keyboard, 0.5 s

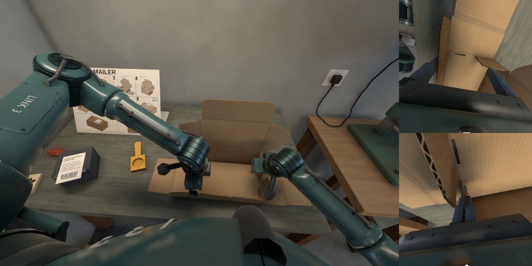R 229 546 340, 2 89 46, -100 -1 6, 2. L -12 504 282, 1 97 25, 7 -25 97, 110. Base. Head 15 46. Camera 588, 0 72 70, 100 0 0

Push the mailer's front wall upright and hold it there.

R> s1 x2 L> d1 f18 w13 k4
